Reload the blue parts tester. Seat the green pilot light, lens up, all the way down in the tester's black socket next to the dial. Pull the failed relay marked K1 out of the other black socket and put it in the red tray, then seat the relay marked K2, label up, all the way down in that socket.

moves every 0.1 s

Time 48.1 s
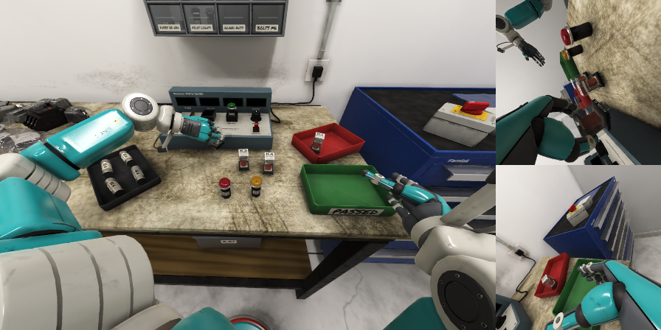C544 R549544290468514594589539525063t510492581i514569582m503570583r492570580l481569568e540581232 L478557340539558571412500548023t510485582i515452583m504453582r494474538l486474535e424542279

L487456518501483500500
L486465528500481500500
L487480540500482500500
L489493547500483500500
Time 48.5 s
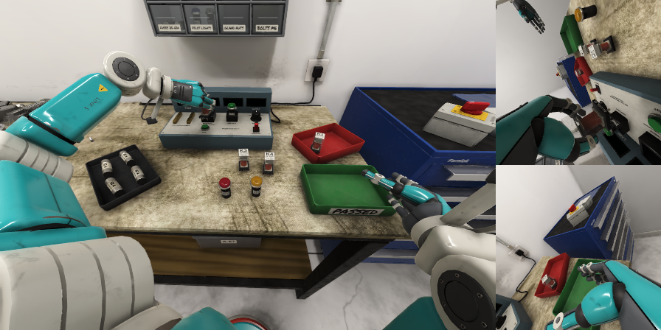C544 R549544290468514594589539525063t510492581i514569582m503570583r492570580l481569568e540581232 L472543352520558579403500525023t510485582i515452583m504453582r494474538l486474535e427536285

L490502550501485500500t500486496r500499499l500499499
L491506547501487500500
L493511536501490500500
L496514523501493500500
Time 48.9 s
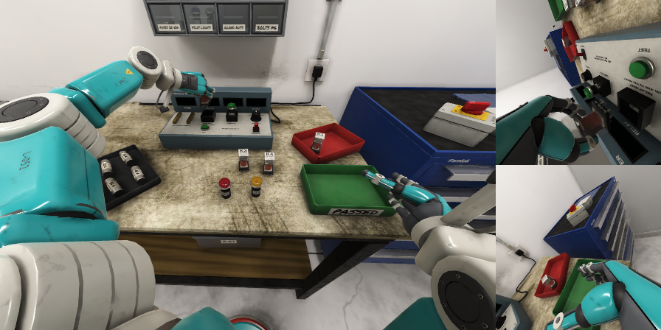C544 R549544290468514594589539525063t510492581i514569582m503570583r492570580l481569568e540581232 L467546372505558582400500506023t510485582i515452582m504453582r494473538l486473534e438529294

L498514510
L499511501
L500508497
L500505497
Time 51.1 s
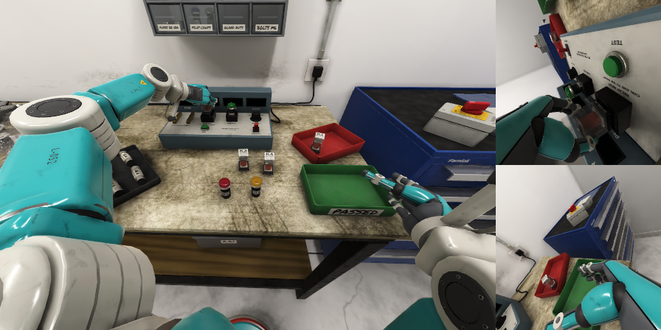C544 R549544290468514594589539525063t510492581i514569582m503570583r492570580l481569568e540581232 L467554375502558581400498503023t510485582i515453582m504453582r494473538l486473534e440530296

L500502497
L500503497
L501503497
hold
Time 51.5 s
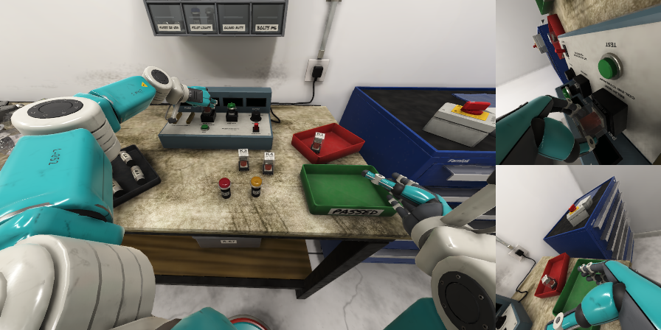C544 R549544290468514594589539525063t510492581i514569582m503570583r492570580l481569568e540581232 L467555375501558582400498503023t509485582i515453582m504453582r494473538l486473534e440531296

hold
hold
Lt501493498i500504499m500504499
Lt501500500i500501500m500501500
Lt500502500i500498500m500498500
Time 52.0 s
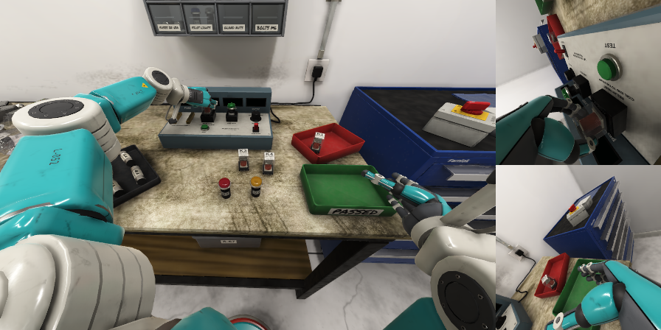C544 R549544290468514594589539525063t510492581i514569582m503570583r492570580l481569568e540581232 L467555375501558582400497503025t509487582i515452583m504452583r494473538l486473534e440531296

L500499497t500504500i500496500m500496500
Lt500510500i500489500m500489500r500500501l500500501
Lt501519500i500483501m500481500r500501503
Lt501516500m500484500l500501503
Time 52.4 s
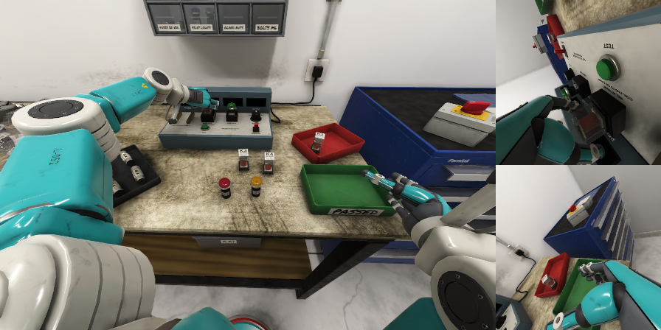C544 R549544290468514594589539525063t510492581i514569582m503570583r492570580l481569568e540581232 L467555375501558582400497503054t509501582i515437584m504438583r494473539l486473535e440531296

Lr500500504
Li500497500
Lr500500503l500500503
L500498498
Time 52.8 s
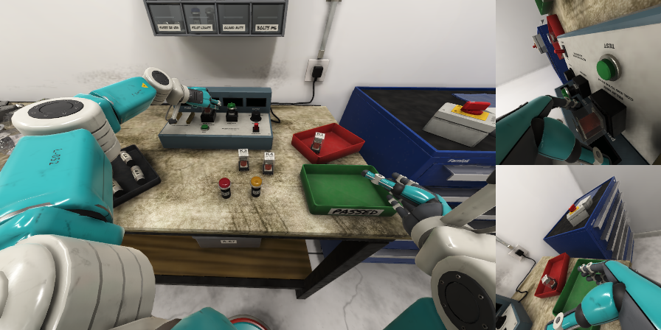C544 R549544290468514594589539525063t510492581i514569582m503570583r492570580l481569568e540581232 L467555375501558582400497503064t510506582i515433583m504432583r494473543l486474537e440531296

L499498499
L497497501
L496496502
L497498502
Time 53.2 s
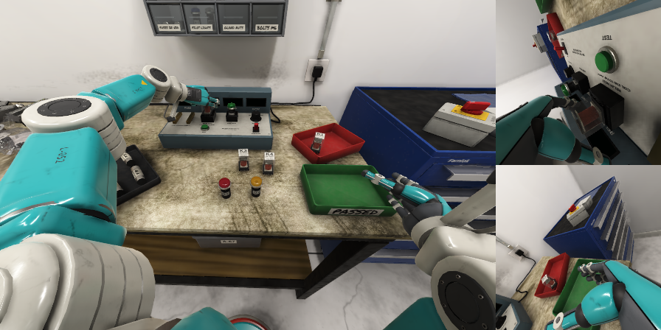C544 R549544290468514594589539525063t510492581i514569582m503570583r492570580l481569568e540581232 L466555376501558581400497504064t510506582i515432583m504432583r494474544l486474539e442531297

L498501501
L498504501
L499507500
L500508499
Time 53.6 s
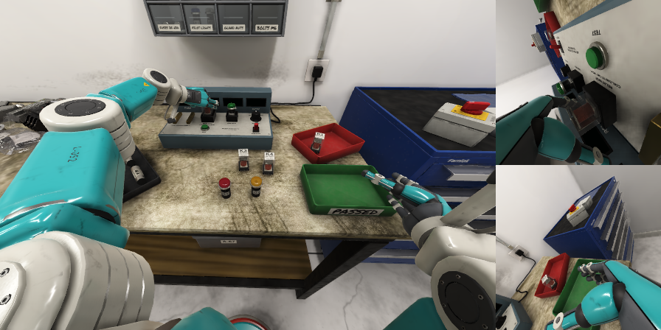C544 R549544290468514594589539525063t510492581i514569582m503570583r492570580l481569568e540581232 L465557378501558582400498503064t510506582i515432583m504432583r494474543l486474539e445532299

L500509498r499500501
L500509499
L500508499
L500507498
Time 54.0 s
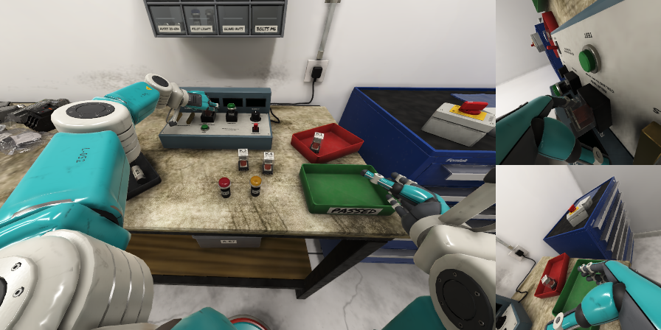C543 R549544290468514594589539525063t510492581i514569582m503570583r492570580l481569568e539581233 L465559379502558582400498503064t510506582i515432583m504432583r493473543l486474539e446533301

hold
L499507499500500501500
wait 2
L499502498r500500502
L500495497
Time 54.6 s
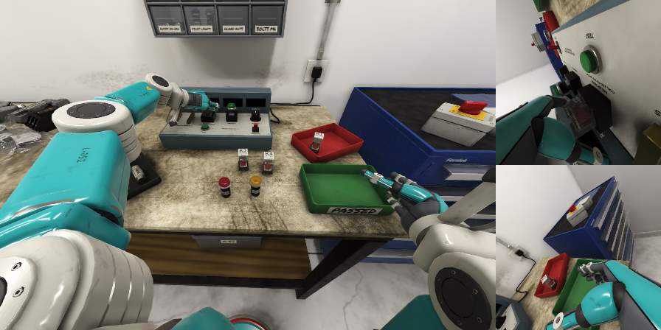C544 R549544291468514594589539525063t510492581i514569582m503570583r492570580l481569568e540581233 L465559378502558581400498503064t510506582i515432583m504432583r493473543l486474539e446533301

L502484492
L504472485t500498500i500502500m500502500
L504464473t500493501i500504501m500503500r500500499
L503462464t500498500i500501500m500501500
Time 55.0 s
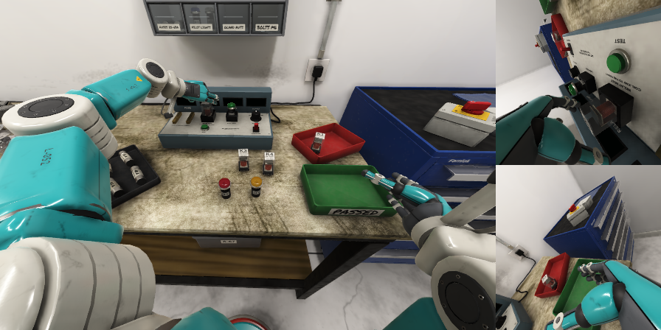C544 R549544290468514594589539525063t510492581i514569582m503570583r492570580l481569568e540581232 L466549372501558581400498503060t510504582i515434583m504434583r493473544l486474539e438530294

L501466461m500501500
L500472464
L500480474
L501487483
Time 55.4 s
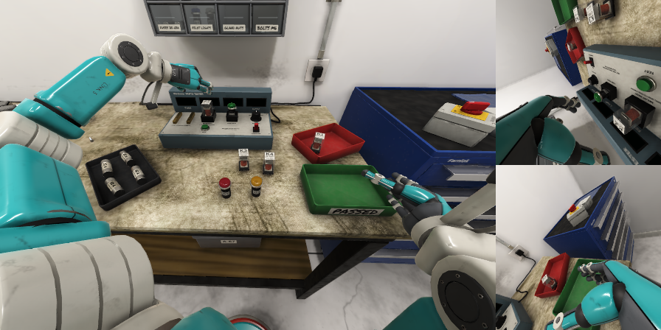C544 R549544290468514594589539525063t510492581i514569582m503570583r492570580l481569568e540581232 L466537359501558582400498503060t510504582i515434583m504434583r493473544l486474539e429533287

L501494491
hold
L500499498
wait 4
L500500499
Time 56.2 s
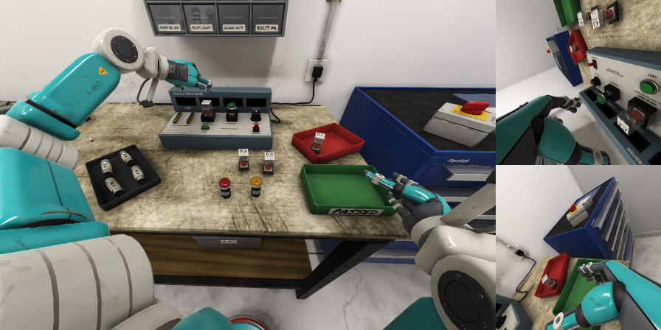C544 R549544290468514594589539525063t510492581i514569582m503570583r492570580l481569568e540581232 L466536358501558582400498503060t510504582i515434583m504434583r493473544l486474539e429533286

hold
hold
hold
hold
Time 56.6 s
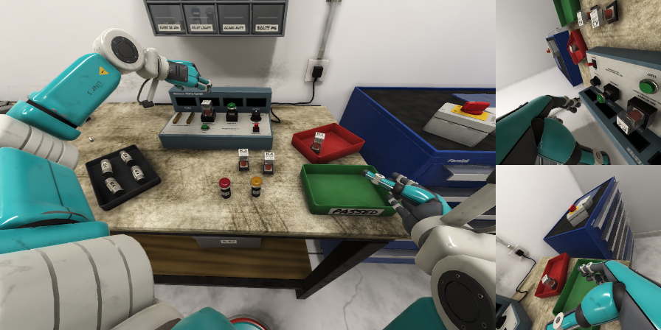C544 R549544290468514594589539525063t510492581i514569582m503570583r492570580l481569568e540581232 L466536358501558582400498503060t510504582i515434583m504434583r493473544l486474539e429533286

hold
hold
hold
hold
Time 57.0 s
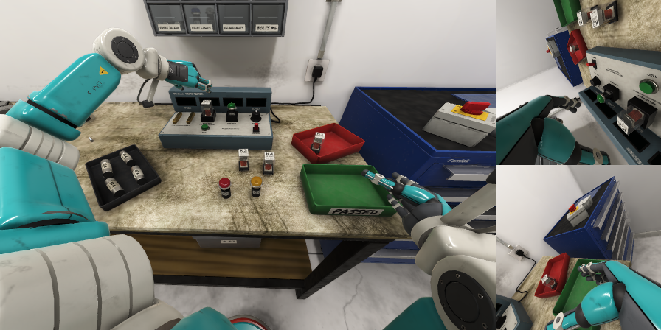C544 R549544290468514594589539525063t510492581i514569582m503570583r492570580l481569568e540581232 L466536358501558582400498503060t510504582i515434583m504434583r493473544l486474539e429533286

done
